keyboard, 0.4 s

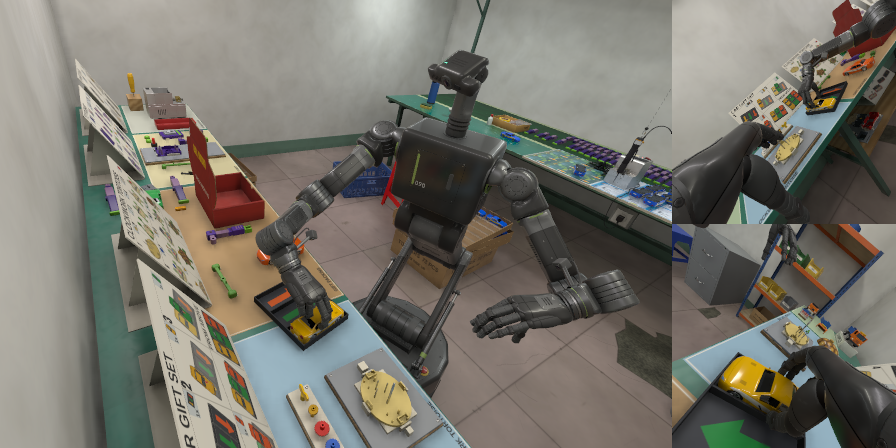R 30 679 611, 18 97 -15, 68 -23 -69, 51, tips 14 11 124, 24 76 125, 6 78 126, -10 43 56, -22 42 51. L 416 559 506, -37 93 -2, 92 37 7, 96, tips 15 12 123, 21 -106 124, 4 -106 125, -13 -107 122, -28 -104 102. Base. Camera 720, 7 54 84, 99 -12 0

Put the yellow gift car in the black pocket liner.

R> thumb -2 -24 3 index 1 12 2 middle 0 15 3
